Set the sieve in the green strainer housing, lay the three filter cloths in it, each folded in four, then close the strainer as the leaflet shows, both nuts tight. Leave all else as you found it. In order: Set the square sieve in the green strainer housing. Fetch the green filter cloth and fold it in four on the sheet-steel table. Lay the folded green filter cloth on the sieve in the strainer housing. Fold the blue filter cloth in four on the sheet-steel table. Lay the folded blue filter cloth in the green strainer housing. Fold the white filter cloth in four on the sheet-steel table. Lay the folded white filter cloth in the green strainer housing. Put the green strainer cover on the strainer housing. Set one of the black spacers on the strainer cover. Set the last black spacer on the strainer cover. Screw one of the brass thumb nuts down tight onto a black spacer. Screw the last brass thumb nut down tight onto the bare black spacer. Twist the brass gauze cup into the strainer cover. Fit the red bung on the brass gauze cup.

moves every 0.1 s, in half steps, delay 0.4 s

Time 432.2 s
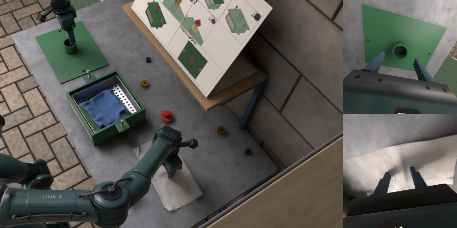C558 R513793378500600500551500414054e478709319 L414772508500600500448500586079e343701493

R498508500500500500497
hold
R500508498500500500497
hold
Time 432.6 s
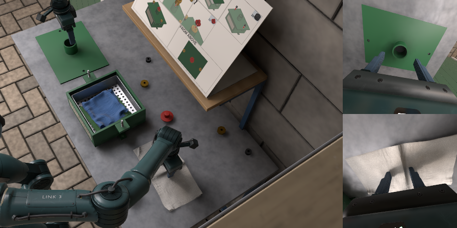C558 R513793378500600500551500414048e478709319 L414772508500600500448500586079e343701493

R498508498500500502497
hold
R498510498500500500497
hold
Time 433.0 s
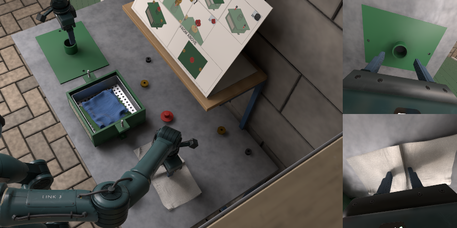C558 R513793378501600500551500414043e478709319 L414772508500600500448500586079e343701493

R498508498500500502497
hold
R500508498500500500497
hold
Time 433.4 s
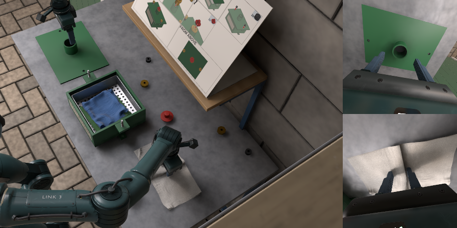C558 R513793378501600500551500414037e478709319 L414772508500600500448500586079e343701493

R498508500500500502497
hold
R498510498500500500497
hold
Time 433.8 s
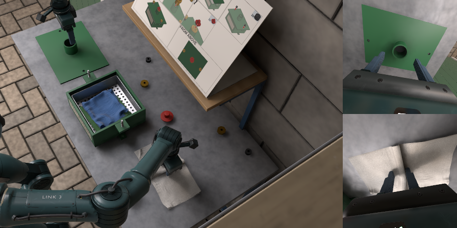C558 R513793378501600500551500414032e478709319 L414772508500600500448500586079e343701493

R498508498500500502497
hold
R498508500500500500497
hold
